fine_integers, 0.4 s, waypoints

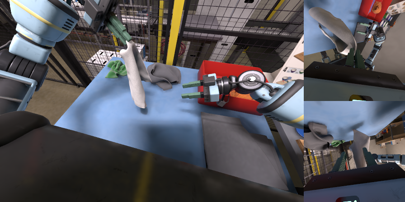R 509 -50 162, -1 90 -44, -100 -1 0, 50. L 504 186 352, -17 -71 -68, 7 -70 71, 6. Base. Head 14 54. Camera 184 18 500, 56 14 -81, 25 -97 0
50887,-5003,16249,-15417,15272,9634,5038,50412,18575,35165,23313,-32,-2311,573,0,0,0,2512,9509

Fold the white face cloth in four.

51934,-1923,16054,-15324,15041,9836,4738,50473,18536,34666,23361,127,-2393,728,-2,13,0,2508,9509
